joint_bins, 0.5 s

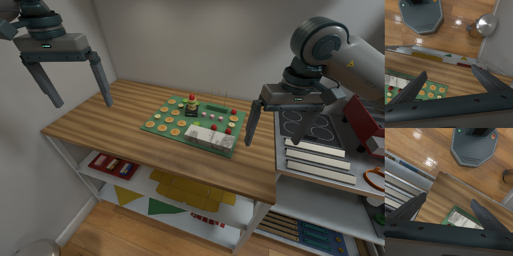R joints 84 47 -57 127 -76 115 -99, 463 -242 238, 0 0 -100, 0 100 0, 128. L joints 101 48 -69 105 -74 115 -118, 544 285 327, 0 0 -100, 0 100 0, 128. Torso joints 670. Base. Head -2 42. Camera 139 -4 583, 74 -3 -67, -3 -100 0

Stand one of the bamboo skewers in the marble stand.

128 128 128 128 128 128 128 255 128 128 128 128 128 128 128 255 128 135 156 98 128 128
